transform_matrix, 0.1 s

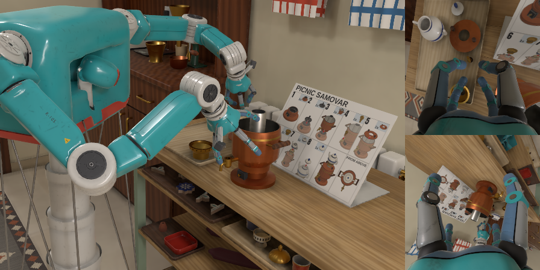R 509 8 248, 31 60 -74, -82 56 11, 126, tips 0 -73 123, 72 0 123, 0 72 123, -72 0 123. L 416 458 210, 7 51 -86, 94 26 24, 34, tips 0 24 123, 24 0 123, 0 -23 123, -24 0 123. Base. Camera 734 -1048 675, -27 89 -36, 95 30 4
right matrix: -0.483 -0.820 0.309 0.509 -0.569 0.561 0.600 0.008 -0.665 0.114 -0.738 0.248; gripper: 0.126; thumb: 0.000 -0.073 0.123; index: 0.072 0.000 0.123; middle: 0.000 0.072 0.123; ring: -0.072 0.000 0.123
left matrix: -0.344 0.936 0.073 0.416 0.820 0.261 0.510 0.458 0.458 0.235 -0.857 0.210; gripper: 0.034; thumb: 0.000 0.024 0.123; index: 0.024 0.000 0.123; middle: 0.000 -0.023 0.123; ring: -0.024 0.000 0.123
base: 0.000 0.000 0.000

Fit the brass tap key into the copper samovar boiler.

right matrix: -0.483 -0.820 0.309 0.509 -0.570 0.562 0.600 0.008 -0.665 0.114 -0.738 0.248
left matrix: -0.493 0.868 0.056 0.408 0.749 0.391 0.535 0.472 0.443 0.305 -0.843 0.193
